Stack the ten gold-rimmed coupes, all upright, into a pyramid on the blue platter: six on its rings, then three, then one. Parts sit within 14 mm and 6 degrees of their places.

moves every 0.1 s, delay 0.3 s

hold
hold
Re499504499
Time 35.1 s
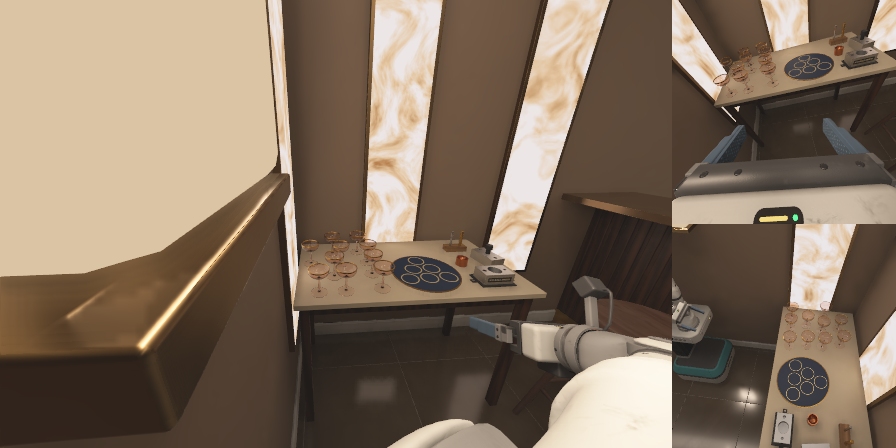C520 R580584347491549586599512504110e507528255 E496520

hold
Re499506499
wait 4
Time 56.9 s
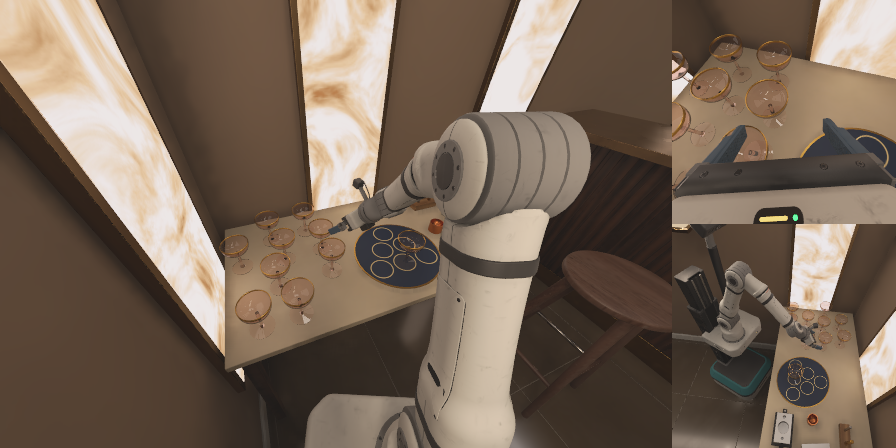C540 R502626408451571549571500571110e536525305 E503540

R494504503
hold
hold
hold
R494507505
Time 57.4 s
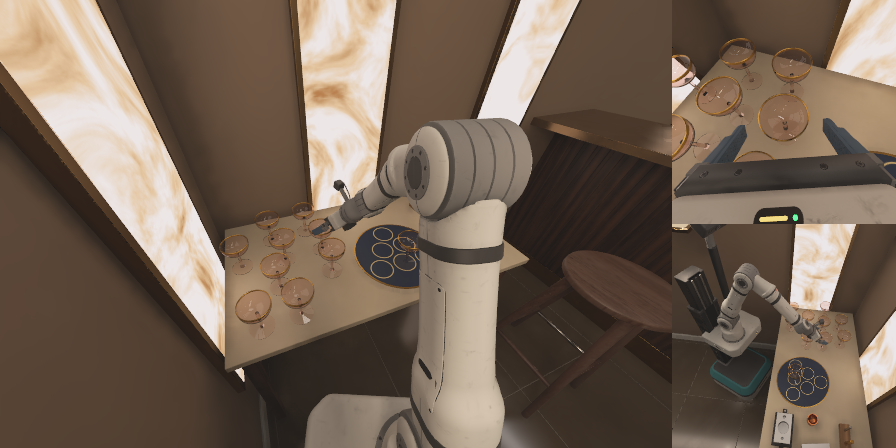C540 R490629411448571548568500574110e531529312 E503540

R488515510
R484521514
R485519514
R488515510
R492510507
R497505503
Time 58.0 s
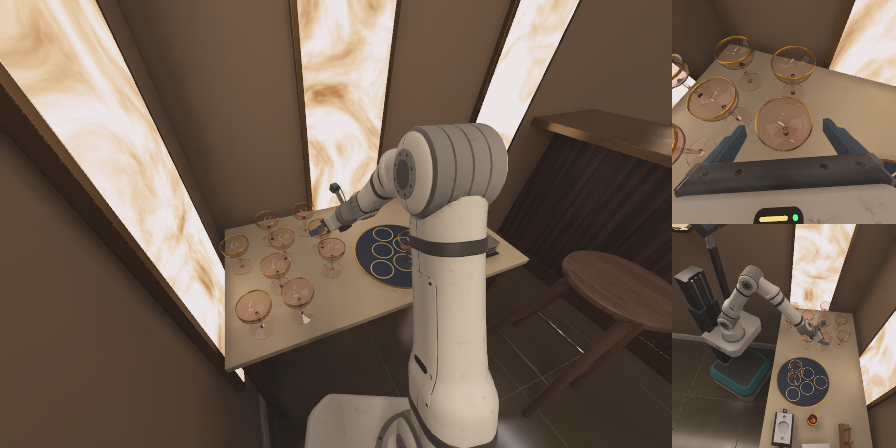C540 R486634415448571547568500574110e529532317 E503540

hold
R500499500
hold
hold
R500500500500500500474
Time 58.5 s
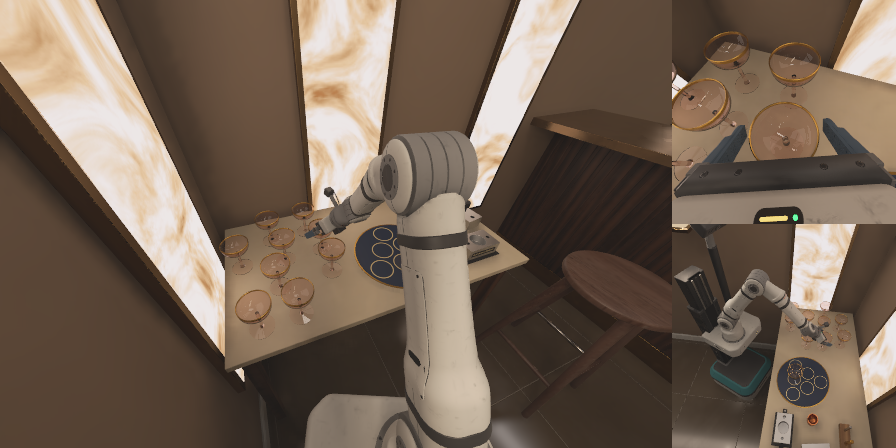C540 R482639418448571548568500574110e526535322 E503540

hold
hold
hold
hold
hold
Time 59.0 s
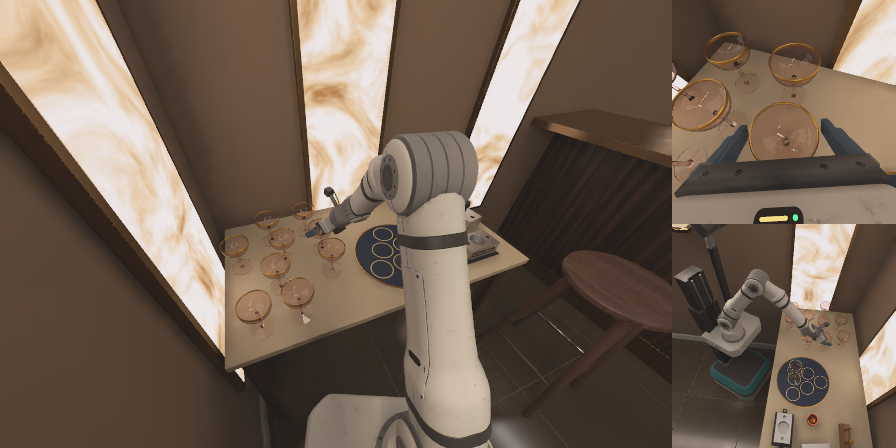C540 R482639418448571548568500574099e526535322 E503540

R500499500
R500495500
R502490500
R508481500
R517475501501501500500
R534476502500504500500
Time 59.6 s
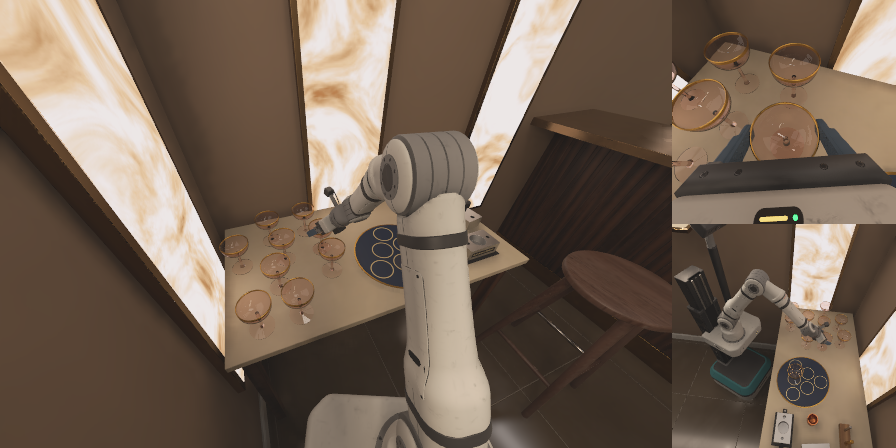C540 R482638418448571548568500574089e526535322 E503540

R547481503500506500500
R556487504500508500500
R558492504500510500500
R559496504500511500500
R560499505500511500500
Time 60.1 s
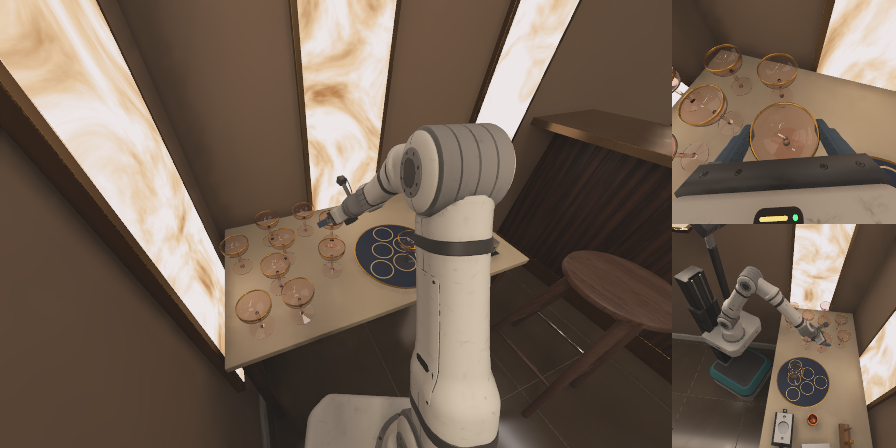C540 R495628419450571550571500570089e532531316 E503540

R560501505500511499500
R560502504500511499500
R559502504500511500500
R559503504500510500500
R558504504500509500500
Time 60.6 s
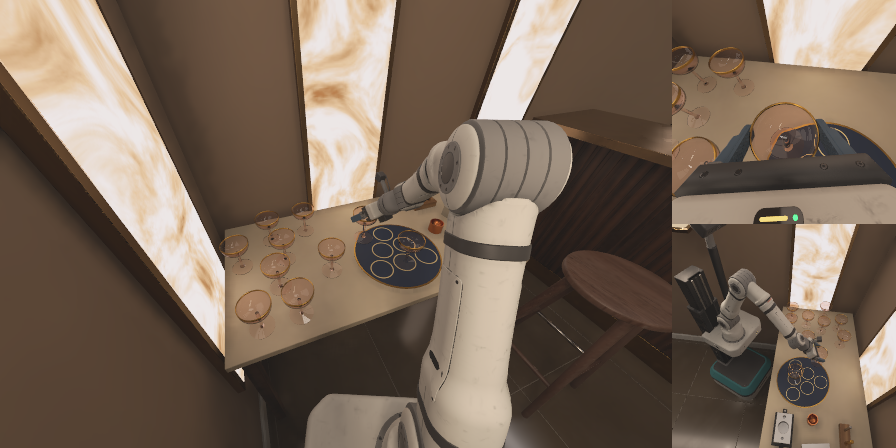C540 R526626421460571558583500556089e542529313 E503540

R555505503500507500500
R545506503500505500500
R532508502
R516506501
R505504500
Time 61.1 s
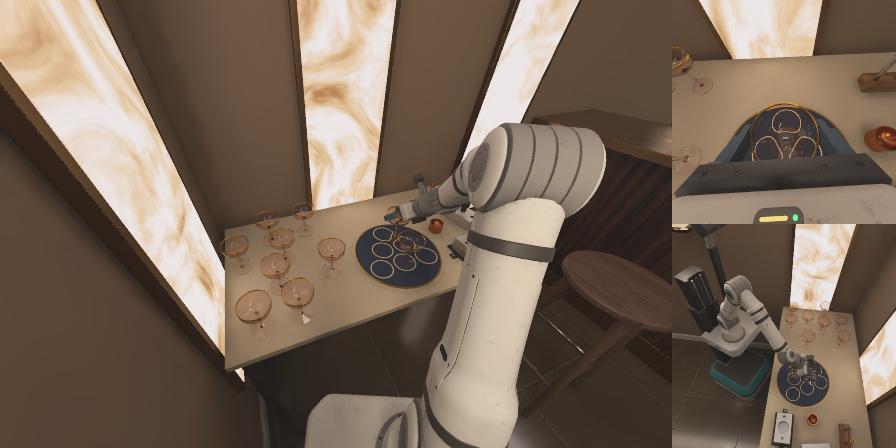C540 R556628423470571564591501542089e552531315 E503540

R500501500
hold
hold
R499504500
R499510499
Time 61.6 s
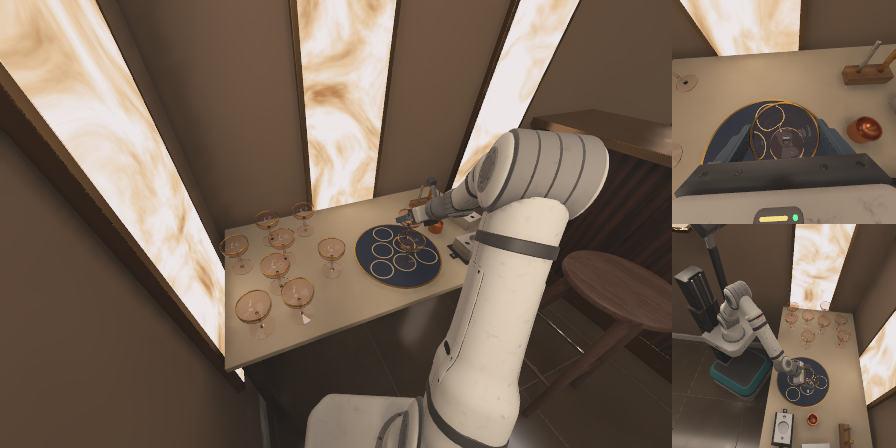C540 R565631424472571565592500540089e556533317 E503540

R500512499
R500511500
R500508500
R499505500
R500502499
hold
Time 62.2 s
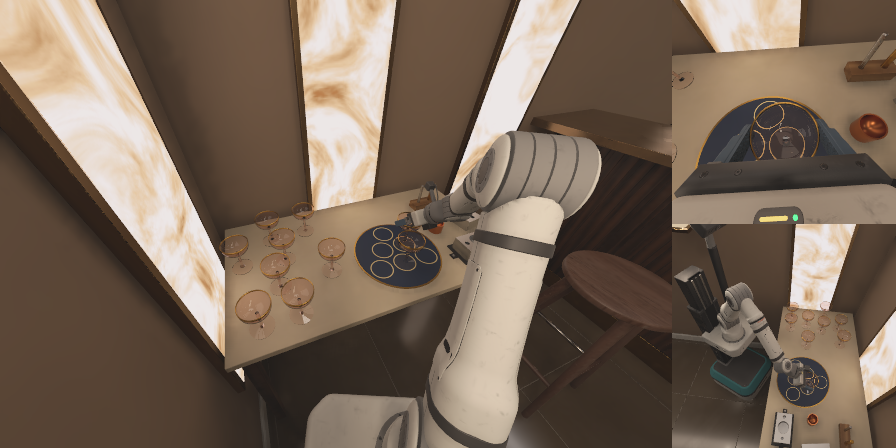C540 R565636424472571565592500540089e557535319 E503540

hold
R500499500
R500499500500500500521
hold
hold
R500500500
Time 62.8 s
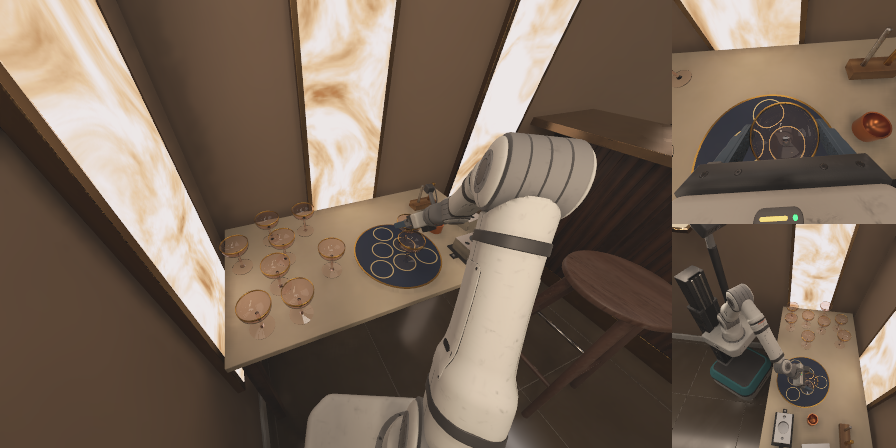C540 R565637424472571565592500540089e557535320 E503540

hold
hold
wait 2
R501492497
R501483493
R498473487
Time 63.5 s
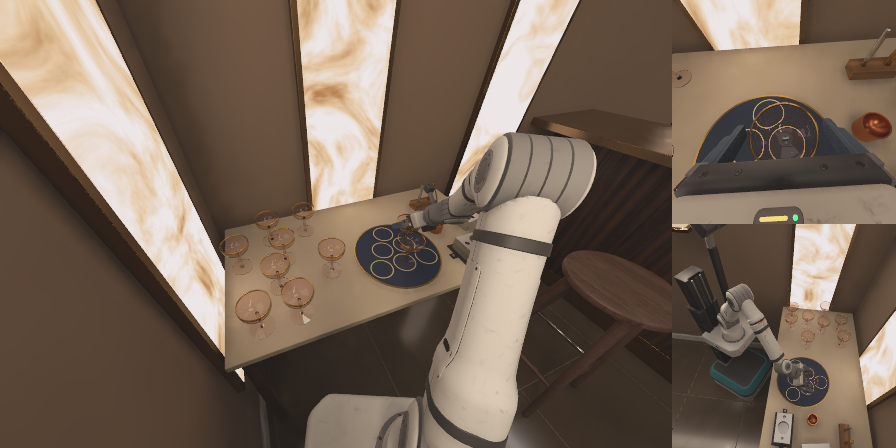C540 R565637424472571565592500540110e557535320 E503540

R493469482500499499500
R481472478500496499500
R469479475499493500500
R459489474499490500500
R453497474499487499500
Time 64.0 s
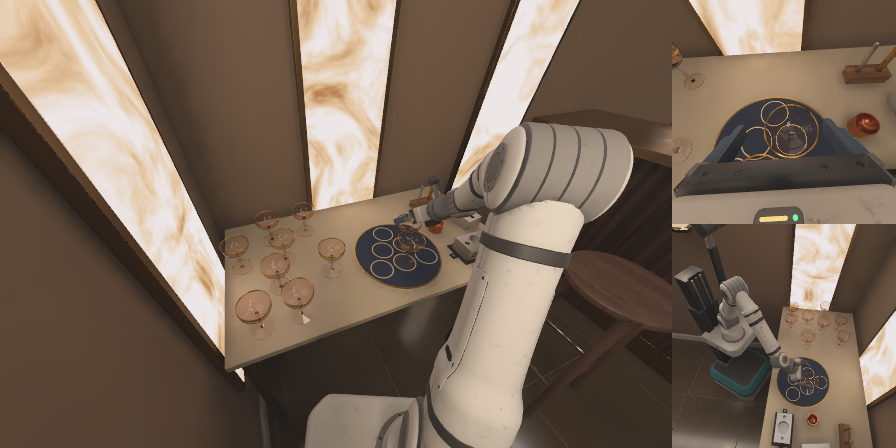C540 R563626418472571565591500541110e554530312 E503540

R450502474498486499500
R450503474498486499500
R450502474498487499500
R450503474498487499500
R450503475498486499500
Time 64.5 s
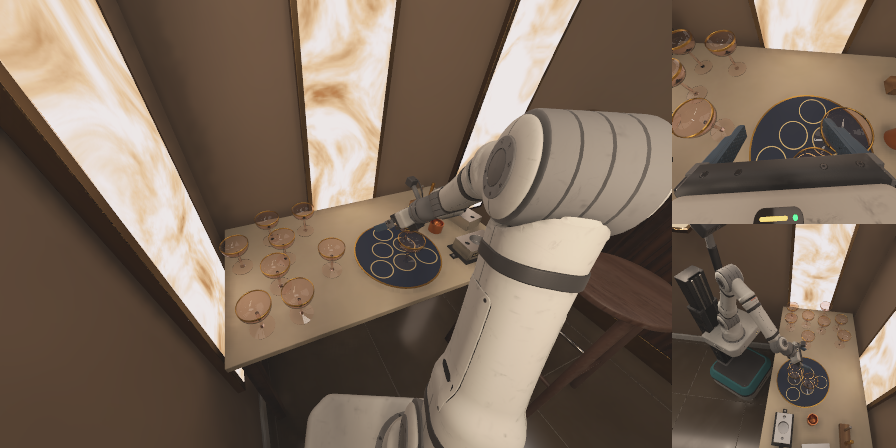C540 R540623405460573556581500558110e546524301 E503540

R451503475499487499500
R453504476499489499500
R455505478499491500500
R464508484499494500500
R474510489
